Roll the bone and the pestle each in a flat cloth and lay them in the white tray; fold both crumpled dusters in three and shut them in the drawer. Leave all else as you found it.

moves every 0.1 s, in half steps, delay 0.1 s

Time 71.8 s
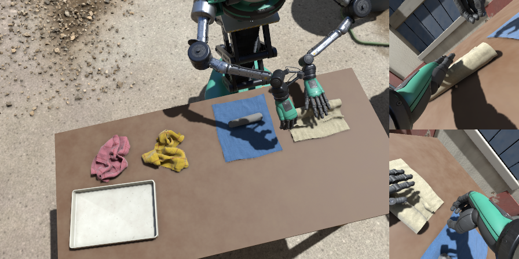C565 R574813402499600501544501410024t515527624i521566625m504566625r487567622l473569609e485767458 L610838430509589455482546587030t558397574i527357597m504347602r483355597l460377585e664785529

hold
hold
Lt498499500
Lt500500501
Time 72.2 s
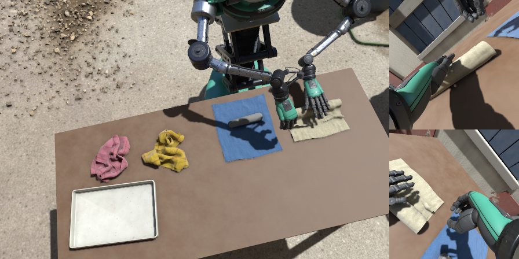C565 R574813402499600501544501410024t515527624i521566625m504566625r487567622l473569609e485767458 L610838430509589455482546587030t556396574i527357597m504347602r483355597l460377585e664785529

L500500500t501500500
L500502500t500500501
L500504500t500500499
Lt501500500
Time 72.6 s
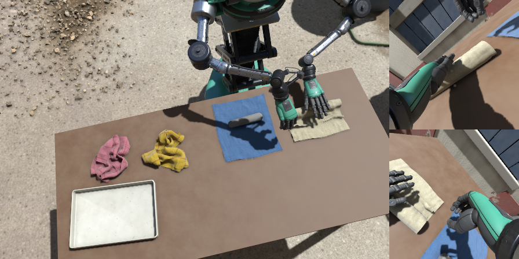C565 R574813402499600501544501410024t515527624i521566625m504566625r487567622l473569609e485767458 L611838430509589455482546587030t556396575i527357597m504347602r483355597l460377585e664785529

L500502500t499500500
L500502500t499500500
L500504500
hold
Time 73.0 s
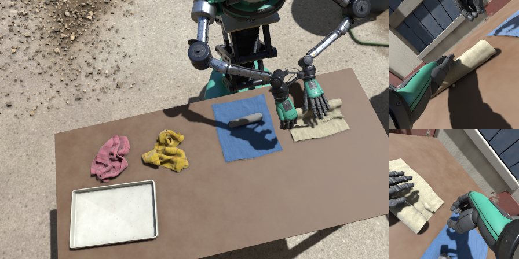C565 R574813402499600501544501410024t515527624i521566625m504566625r487567622l473569609e485767458 L611839430509589455482546587030t555396574i527357597m504347602r483355597l460377585e663786529

L500502502
L500502502
L500504500
L500504500
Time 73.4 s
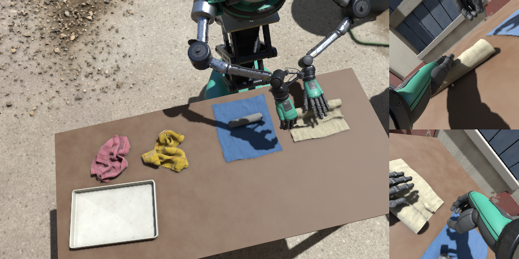C565 R574813402499600501544501410024t515527624i521566625m504566625r487567622l473569609e485767458 L611840430509589455482546587030t555396574i527357597m504347602r483355597l460377585e663786529

hold
L500502500
L500502500
L500504500
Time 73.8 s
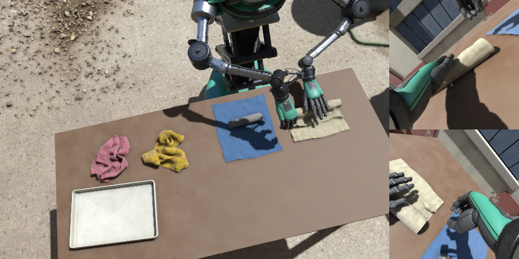C565 R574813402499600501544501410024t515527624i521566625m504566625r487567622l473569609e485767458 L611841430509589455482546587030t555396574i527357597m504347602r483355597l460377585e663786529

hold
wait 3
L500500502
L500502502
L500504500
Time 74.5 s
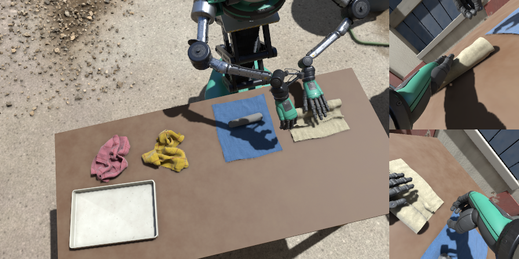C565 R574813402499600501544501410024t515527624i521566625m504566625r487567622l473569609e485767458 L611841430509589455482546587030t555396574i527357597m504347602r483355597l460377585e663787529

L500504500
hold
L500502500
L500502500
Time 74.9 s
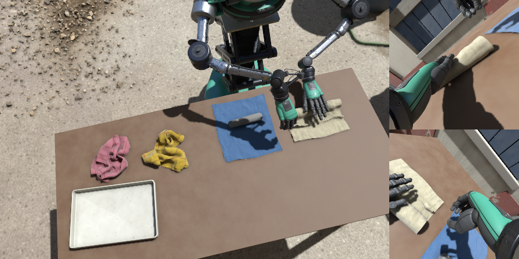C565 R574813402499600501544501410024t515527624i521566625m504566625r487567622l473569609e485767458 L611842430509589455482546587030t555396574i527357597m504347602r483355597l460377585e663787529

L500504500
hold
L498504500
hold
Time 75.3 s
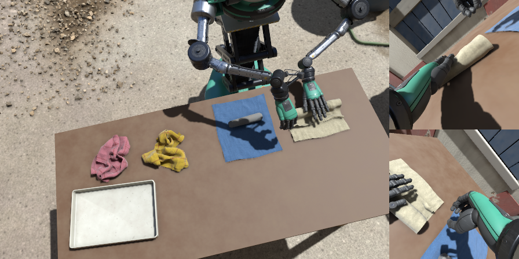C565 R574813402499600501544501410024t515527624i521566625m504566625r487567622l473569609e485767458 L611843430509589455482546587030t555396574i527357597m504347602r483355597l460377585e663787529

L500504502
hold
L500502500
L500502500
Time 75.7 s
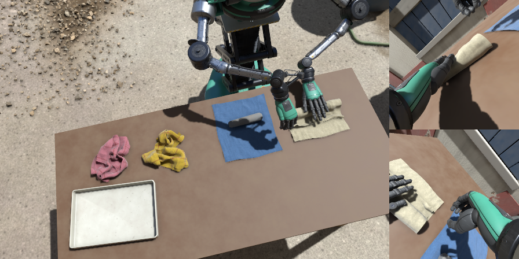C565 R574813402499600501544501410024t515527624i521566625m504566625r487567622l473569609e485767458 L611843430509589455482546587030t555396574i527357597m504347602r483355597l460377585e662788529

L500504500
hold
L500504500
hold
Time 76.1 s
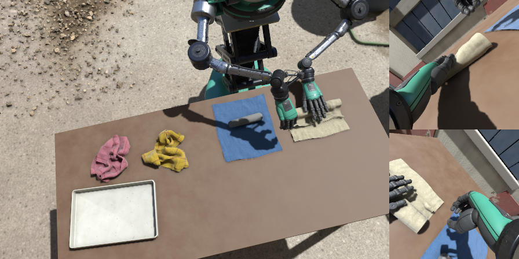C565 R574813402499600501544501410024t515527624i521566625m504566625r487567622l473569609e485767458 L611844430509589455482546587029t555396574i527357597m504347602r483355597l460377585e662788529

hold
Lt501500501
Lt501501502
hold
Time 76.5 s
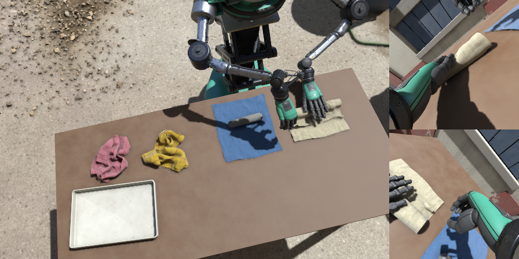C565 R574813402499600501544501410024t515527624i521566625m504566625r487567622l473569609e485767458 L611844430509589454482546587029t556396573i527357597m504347602r483355597l460377585e662788529

hold
L500502502t500501502
L499502504
L499502506
L498504510t501501502
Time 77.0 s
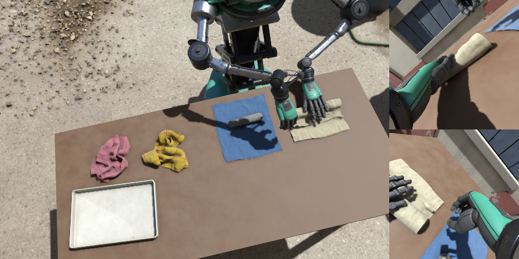C565 R574813402499600501544501410024t515527624i521566625m504566625r487567622l473569609e485767458 L610844430509588454482547587029t556396574i527357597m504347602r483355597l460377585e662788529

L497504516
L496502520t500501502
L498502520t499501502
L498502518t502502502
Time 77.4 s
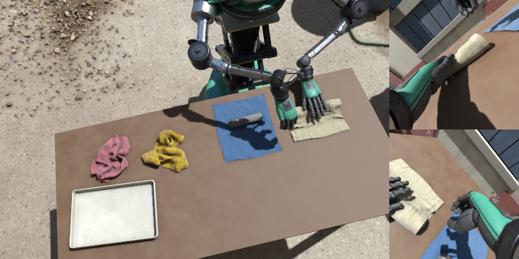C565 R574813402499600501544501410024t515527624i521566625m504566625r487567622l473569609e485767458 L610844433509589454482547587029t555396574i527357597m504347602r483355597l460377585e663788530

L498504518
L496504518t502501501
L496502518
L496500518t499499499l500501501
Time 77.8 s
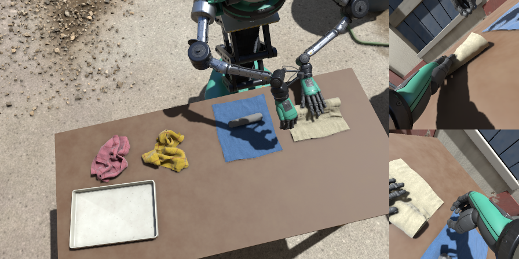C565 R574813402499600501544501410024t515527624i521566625m504566625r487567622l473569609e485768458 L609844436509589454482546587031t557397576i527357597m504347602r483355597l460376584e663788532

L496500518
L498502518t499499499l500502501
L496502518
L496502518
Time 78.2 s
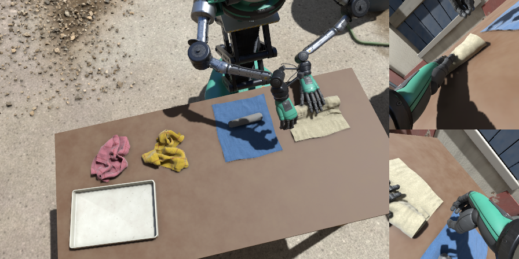C565 R574813402499600501544501410024t515527624i521566625m504566625r487567622l473569609e485767458 L608844440510589454482546587030t556396575i527357597m504347602r483355597l460376583e664788534

L496502518l500502502
L496502520t501500500l500502503
L496502520l500503503
L496502518l500503504
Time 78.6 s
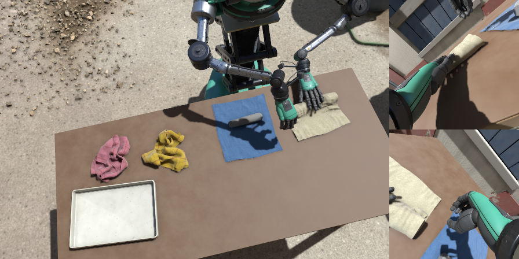C565 R574813402499600501544501410024t515527624i521566625m504566625r487567622l473569609e485767458 L608844444510588454482547587030t557396574i527356596m504347602r483355597l460376583e665788536

L496502518i499501501
L496504518t499500500
L498504518l500503504
L498502518
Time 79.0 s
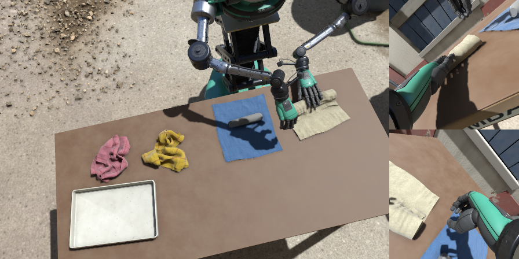C565 R574813402499600501544501410024t515527624i521566625m504566625r487567622l473569609e485767458 L607844447510588454483547587030t556396574i526356596m504347602r483355597l460376584e665788537

L496502518l500504505
L496502518
L496504518
L496504520i501501502l501504504
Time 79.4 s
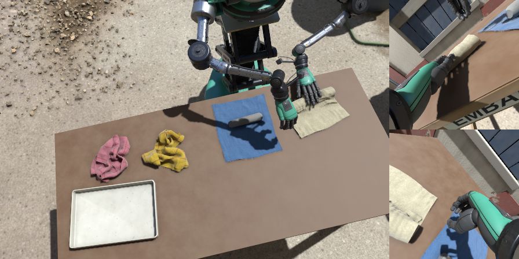C565 R574813402499600501544501410024t515527624i521566625m504566625r487567622l473569609e485768458 L606844450510588454483547587030t556396574i526356596m504347602r483355597l460376584e666788539

L496502520l501505504
L499502516i501502502
L498504510l500504504
L499504506
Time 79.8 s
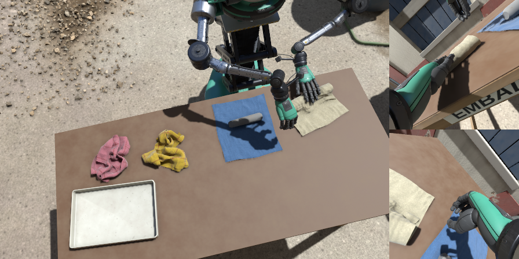C565 R574813402499600501544501410024t515527624i521566625m504566625r487567622l473569609e485767458 L606844453510588454483547587030t556396574i527357597m504347602r483355597l461378585e666788541

Ll500504504
L500504502l500503504
hold
Li500501500
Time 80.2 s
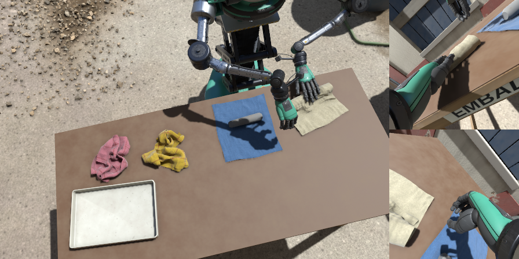C565 R574813402499600501544501410024t515527624i521566625m504566625r487567622l473569609e485767458 L606844454510588454483547587030t556396574i527357597m504347602r483355597l461377585e666788541

hold
Ll499504504
hold
Li499501502
L500504498i500500501
L503504495i500500501
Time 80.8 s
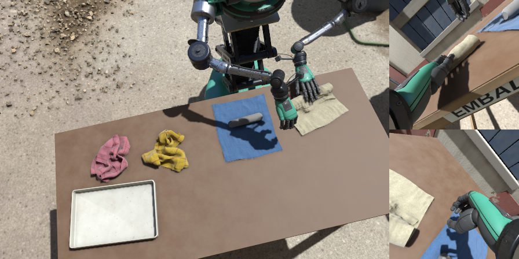C565 R574813402499600501544501410024t515527624i521566625m504566625r487567622l473569609e485767458 L606844454510588454483547587029t556396574i527357597m504347602r483355597l460377585e666788541

L506502491
L506502489l500503503
L507502487i500500499
L507502485
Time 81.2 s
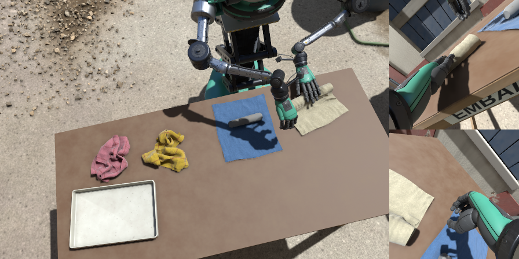C565 R574813402499600501544501410024t515527624i521566625m504566625r487567622l473569609e485768458 L606844453510588454483547587029t556396574i527357598m504347602r483355597l460378586e666788541

L508502483i500499499
L507500485l500501501
L505500487l499500500
L507500487l500499499
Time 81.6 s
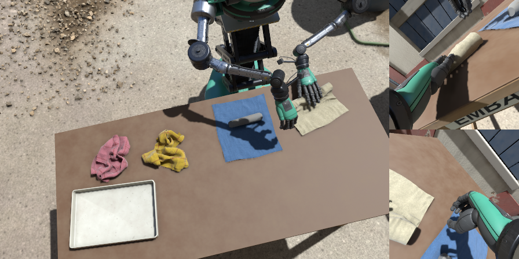C565 R574813402499600501544501410024t515527624i521566625m504566625r487567622l473569609e485767458 L608845450510589455482546587030t556396574i527356596m504347602r483355597l460380588e666787540

L507500485l500498498
L507500485
L505502487
L505504487l500499499
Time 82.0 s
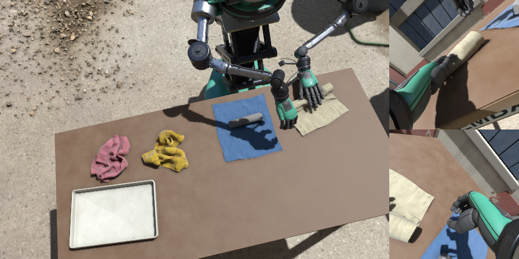C565 R574813402499600501544501410024t515527624i521566625m504566625r487567622l473569609e485767458 L609845447509589455482546587030t556396574i527356597m504347602r483355597l460378586e666787539

L507504485
L507502485t499499500
L507500487
L507502487
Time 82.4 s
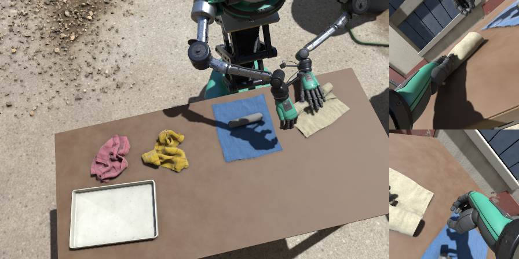C565 R574813402499600501544501410024t515527624i521566625m504566625r487567622l473569609e485767458 L610845444509589455482546587030t556396574i527356597m504347602r483355597l460377585e665788538

L507502487
L507504487t500501501
L507502487
L507502487t500500501
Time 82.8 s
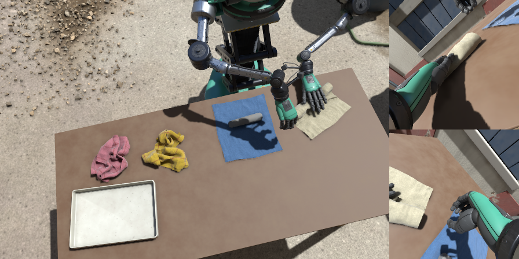C565 R574813402499600501544501410024t515527624i521566625m504566625r487567622l473569609e485767458 L612846441509589455482546587029t556396574i527356597m504347602r483355597l460377585e665788537

L505502487
L505502485
L507502485t497499501
L509502486t495498501
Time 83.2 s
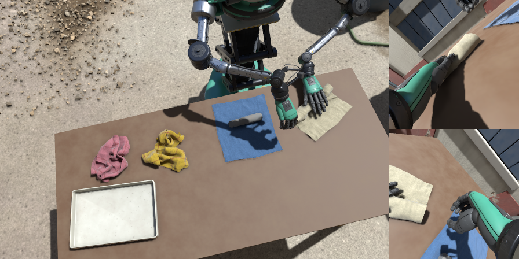C565 R574813402499600501544501410024t515527624i521566625m504566625r487567622l473569609e485767458 L613846439509589454482546587030t557396574i527356596m504347602r483355597l460377585e665788536

L506502489
L504502493t497499500i500501501
Lt494498500
Lt501501500
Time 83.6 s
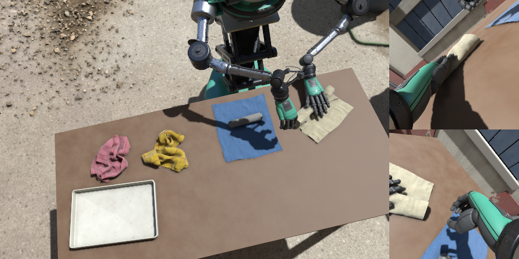C565 R574813402499600501544501410024t515527624i521566625m504566625r487567622l473569609e485767458 L614846436509589454482547587029t554396574i526356596m504347602r483355597l460377585e665788536

Lt501501500
Lt503502500
hold
L500502500500500500500t501500500
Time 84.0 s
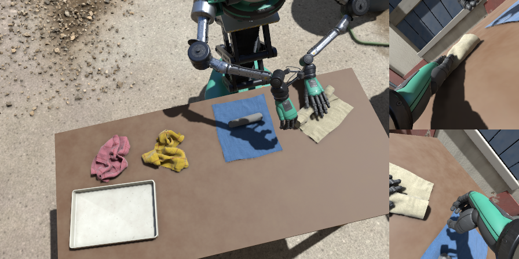C565 R574813402499600501544501410024t515527624i521566625m504566625r487567622l473569609e485767458 L614846436509589454482546587029t554396574i526357597m504347602r483355597l460377585e665788536

L500498500t499499500i501501501
L500490502t499499500
L500476500t500499500
L500462498500498500500t501500500
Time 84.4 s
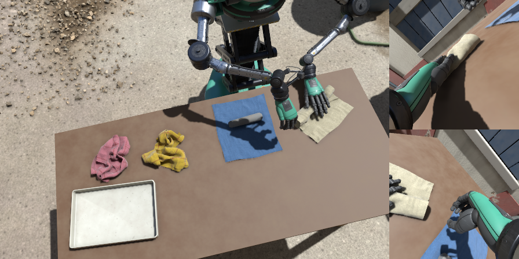C565 R574813402499600501544501410024t515527624i521566625m504566625r487567622l473569609e485768458 L614846436509589455482546587029t555396574i527357597m504347602r483355597l460377585e665788536

L498448498502494500500i500499500
L498440498504490501500
L497434495505482503500t501500500
L497434495507476504500e493492466
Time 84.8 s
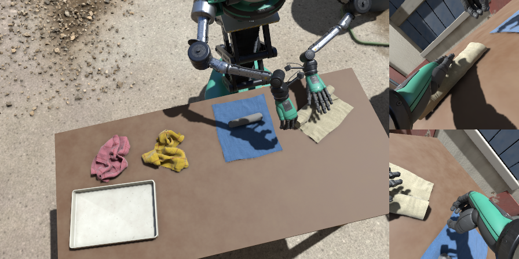C565 R574813402499600501544501410024t515527624i521566625m504566625r487567622l473569609e485767458 L614836436511589456479545587030t556396574i527356597m504347602r483355597l460377585e666785535

L495434493510472502500t499500500
L496436491512472503500t497499500
L495442493512474503500t496499500
L497452495510478502500t499500500
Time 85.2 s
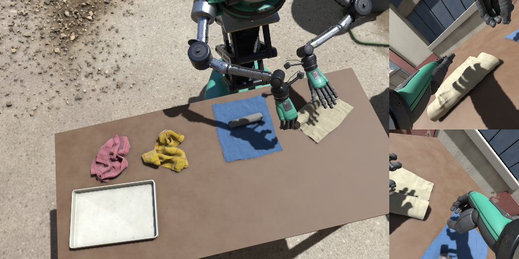C565 R574813402499600501544501410024t515527624i521566625m504566625r487567622l473569609e485768458 L614823435516592464462539584030t556396574i527356597m504347602r483355597l460377585e664785527

L498466498506484501500
L498478498504490501500
hold
L498496500500498500500
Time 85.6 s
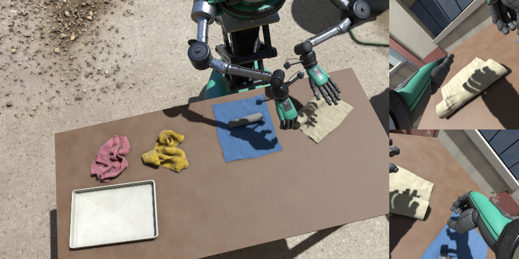C565 R574813402499600501544501410024t515527624i521566625m504566625r487567622l473569609e485768458 L613816435518594471451534580029t555396574i527356597m504347602r483355597l460377585e661785521

hold
hold
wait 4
L502500498
hold
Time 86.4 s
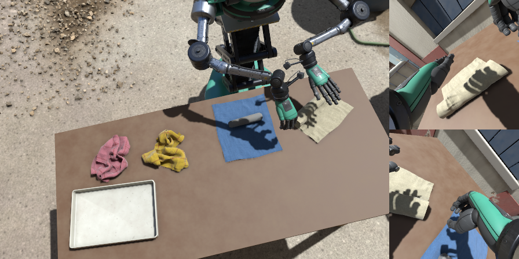C565 R574813402499600501544501410024t515527624i521566625m504566625r487567622l473569609e485768458 L613816435518594471451534580030t555396574i527356597m504347602r483355597l460377585e660785521

L500500500
hold
hold
Lt503501501i499500499
Lt517516510i498507508m500506506r500502502
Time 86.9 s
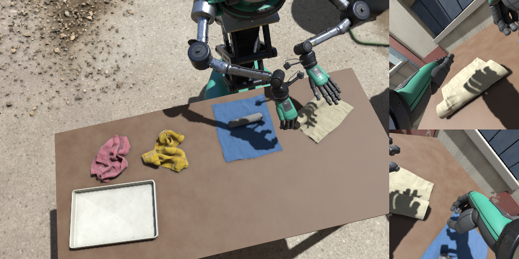C565 R574813402499600501544501410024t515527624i521566625m504566625r487567622l473569609e485768458 L613816435518594471451534580030t555396574i527356597m504347602r483355597l460377585e660785521

Lt522544528i496520518m500517514r501509509l502503503
Lt503572543i496528521m499532520r503517515l504505506
Lt462589541i496527517m499534514r504528518l508511512
Lt442575523i498518509m500528509r503521512l509514513
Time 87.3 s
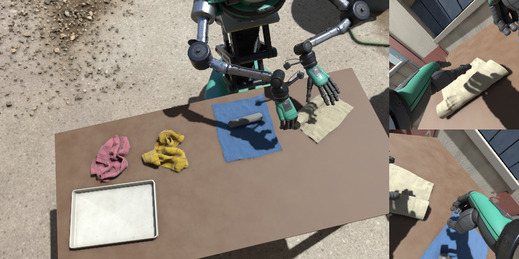C565 R574813402499600501544501410024t515527624i521566625m504566625r487567622l473569609e485768458 L613816435518594471451534580060t573451610i523381618m504372620r485368610l463381589e660785521

Lt457543506i499509504m500515503r502517508l506510508
Lt480520497m500507502r501511504l503506504
Lt490507498l502503502
Lt493498500i500502501m500503500r500505501l501502501
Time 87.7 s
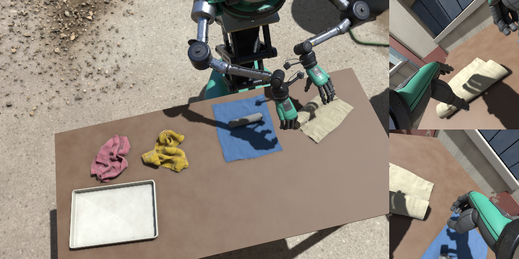C565 R574813402499600501544501410024t515527624i521566625m504566625r487567622l473569609e485768458 L613816435518594471451534580096t521510624i521394624m504393625r487391621l471396602e660785521

L500498498502500502500t495491501i500507502m500508500r500508501l501504502
L500498498505500503500t498486501i500512501m500512500r500513500l500507504
L501500494510498508500t500488500i500513500m500512500r500512500l500510504
L502500490518496512500t500491500i500510500m500512500r500512500l500505502
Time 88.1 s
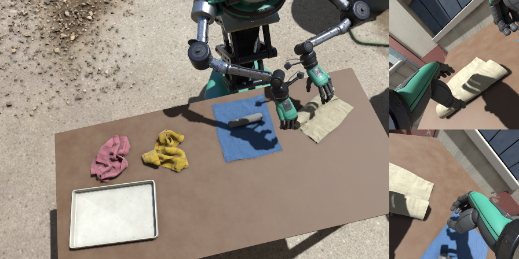C565 R574813402499600501544501410024t515527624i521566625m504566625r487567622l473569609e485768458 L613816434517595473450531581080t515499625i521404626m504403625r487403622l472404607e660785521

L501500486523496515500t500497500i500504500m500505500r500506500
L501502484527496518500t500498500i500505500m500505500r500505500l500503501e489490475
L501502484528496520500t500495500i500502500m500499500
L501500484530494521500t500501500i500500499m500501500
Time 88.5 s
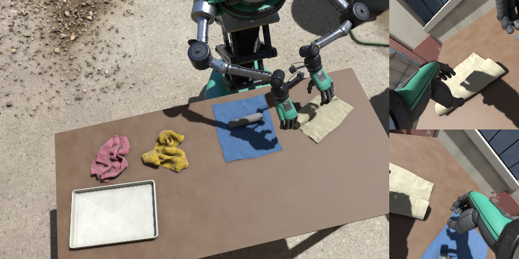C565 R574813402499600501544501410024t515527624i521566625m504566625r487567622l473569609e485768458 L613817432506599490445512583066t515494625i521413625m504412625r487412621l472410609e658784517

L501502484530494521500t500498500i500502500m500502500
L502502482530494521500t500491500i500506500m500505500
L504504482528496520500t500501500i500502501m500501500
L503504484528496520500t500503500i500499500
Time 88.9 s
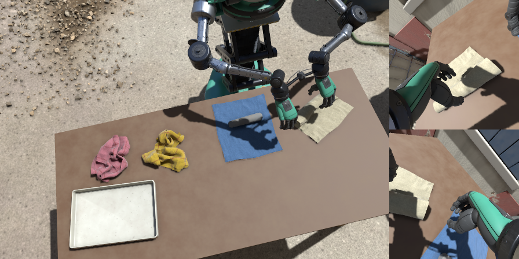C565 R574813402499600501544501410024t515527624i521566625m504566625r487567622l473569609e485768458 L613817430491599511442486580057t515488625i521416625m504415625r487413621l472411609e655783512

L503504486528496520500
L503506486528496520500
L503512486528496520500
L503516488528496520500
